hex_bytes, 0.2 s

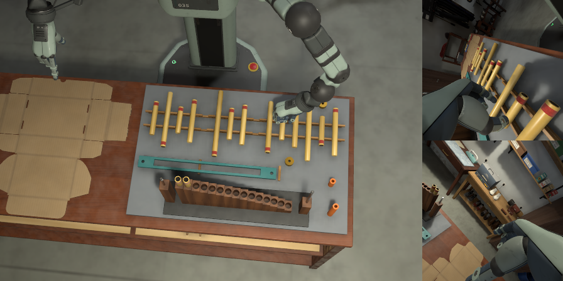R -432 1130 619, 0 100 0, -10 0 -100, 60, tips 13 -11 103, 13 88 104, 5 37 63, -9 34 56. L 154 1587 627, -3 97 -26, 100 1 -10, 18, tips 12 -18 104, 12 -61 105, 6 -36 62, -8 -33 55. Base. Camera 1664, -5 94 33, 100 5 0

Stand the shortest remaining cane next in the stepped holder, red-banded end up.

80080080080080080041780080080080080080080080080080080080082880287D7FA7F2814C6C800800800800800800800800800800800800800800800
